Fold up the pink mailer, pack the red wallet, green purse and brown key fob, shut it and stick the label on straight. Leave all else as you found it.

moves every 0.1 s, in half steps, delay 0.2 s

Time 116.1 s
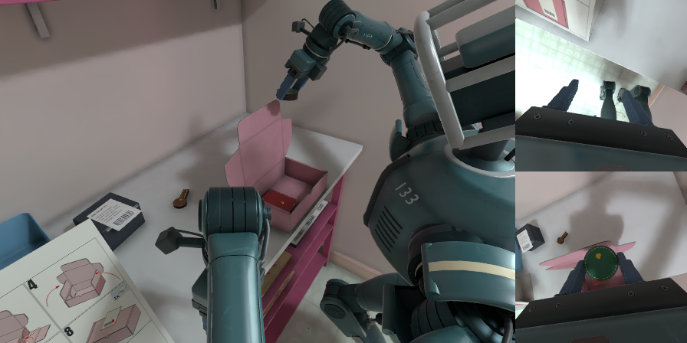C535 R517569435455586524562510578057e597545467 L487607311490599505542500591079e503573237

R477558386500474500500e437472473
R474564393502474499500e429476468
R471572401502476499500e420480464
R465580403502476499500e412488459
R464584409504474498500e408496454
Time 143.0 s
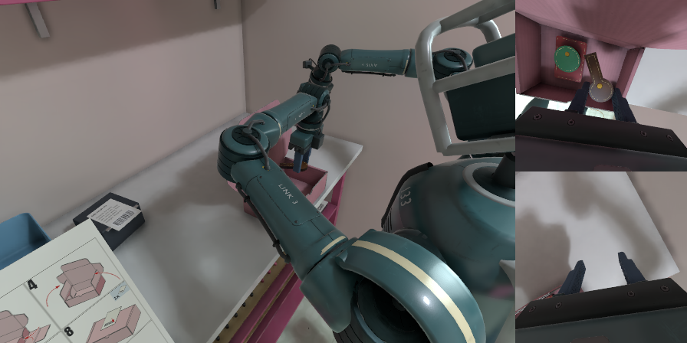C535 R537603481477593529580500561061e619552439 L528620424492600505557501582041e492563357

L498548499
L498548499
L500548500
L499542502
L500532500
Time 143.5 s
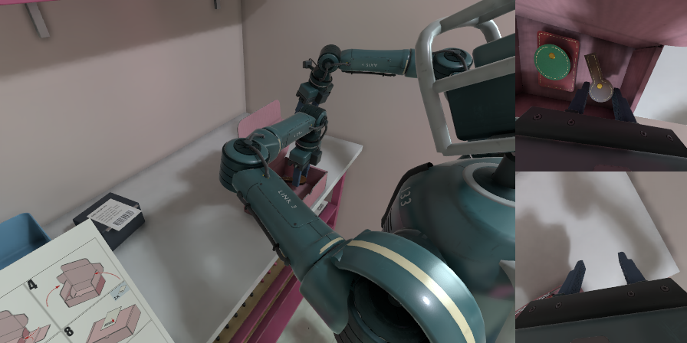C535 R537603481477593529580500561061e619552439 L528634425491599506557500582041e492571359

L498524499
L500516500
L500508500
hold
hold
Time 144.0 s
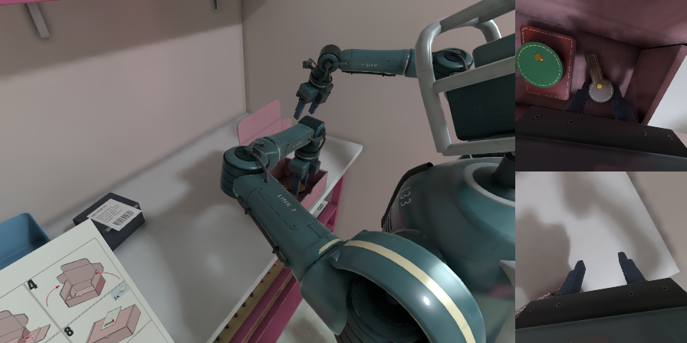C535 R537603481477593529580500561061e619552439 L528641425491599506557500582041e492575359

hold
hold
L500500500500500500513
hold
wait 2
L500494500
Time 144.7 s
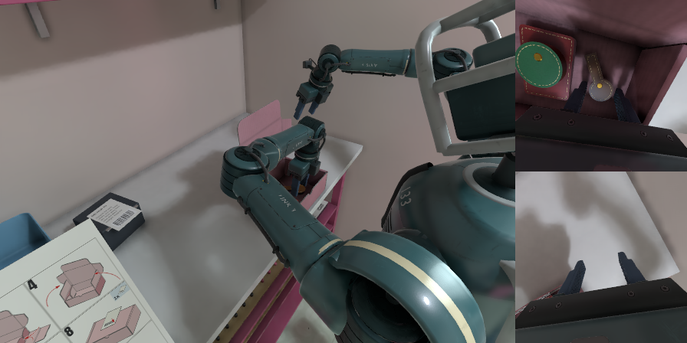C535 R537603481477593529580500561061e619552439 L528641425491599506557500582053e492575359

L500484500
L500468500
L500448500
L500432500
L500424500
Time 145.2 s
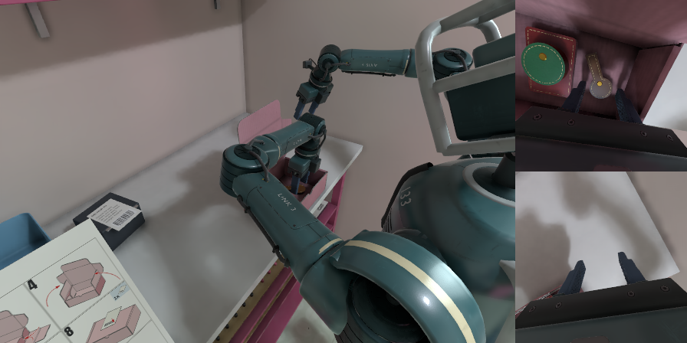C535 R537603481477593529580500561061e619552439 L528638425492599506557500582054e491573359

L503424492503506502496
L506426477507514507500e490446479
L508432462508520510500
L511440452508520510500
L511452452508518510500
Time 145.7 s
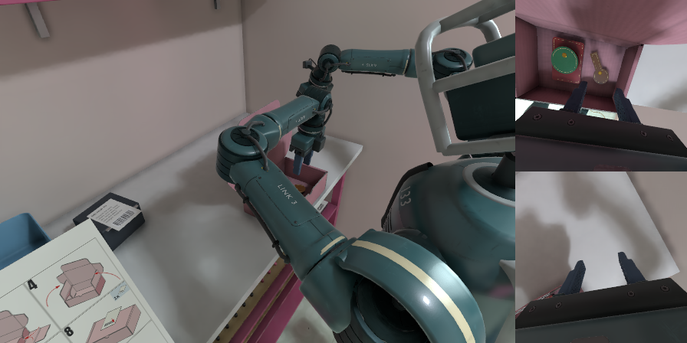C535 R537603481477593529580500561061e619552439 L529618423489599509561499579050e491562356

L509462461506516509500
L508476474504512505500
L502490489
hold
hold
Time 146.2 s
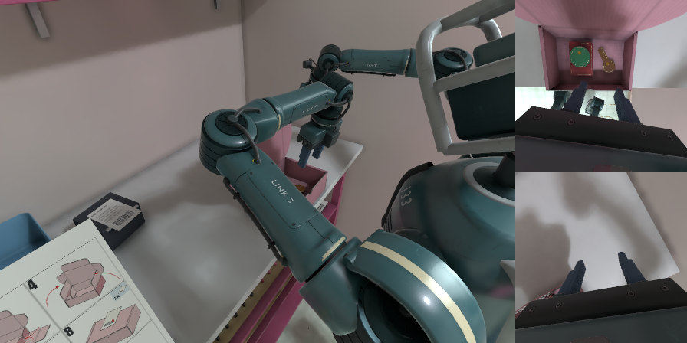C535 R537603481477593529580500561061e619552439 L531606412484597518573500568050e486553349

hold
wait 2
R503500499500502500500 B500500501
R506500502 B500499503
R509500504500502500500 B500499505
R514500504500504500500 B499499507
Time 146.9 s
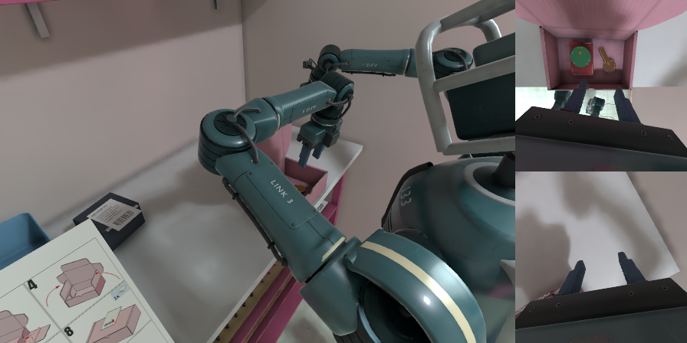C535 R537603481477593529580500560061e620552439 L531605411484597518573500568050e486553349

R518500505 B499499509
R520500506500504500500 B499498511
R523500509500506500500 B499498513
R527500510500506500500 L500500500 B498497515
R530500510500506500500 B498497516
